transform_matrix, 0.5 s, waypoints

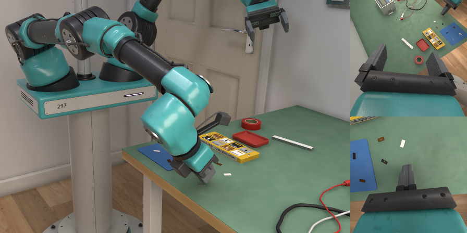R 836 -80 28, -2 62 -79, 100 2 -1, 0. L 604 338 299, 76 -39 -52, -58 -77 -27, 94. Camera 1426 -602 442, -76 55 -34, 58 81 3
right matrix: -0.015 1.000 -0.019 0.836 0.787 0.023 0.616 -0.080 0.616 -0.006 -0.788 0.028; gripper: 0.000
left matrix: 0.292 -0.580 0.761 0.604 -0.506 -0.769 -0.391 0.338 0.811 -0.271 -0.518 0.299; gripper: 0.094

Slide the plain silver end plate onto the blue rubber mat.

right matrix: -0.012 1.000 -0.019 0.836 0.788 0.022 0.616 -0.080 0.616 -0.008 -0.788 0.024; gripper: 0.001
left matrix: 0.293 -0.579 0.761 0.604 -0.506 -0.769 -0.391 0.338 0.812 -0.270 -0.518 0.299
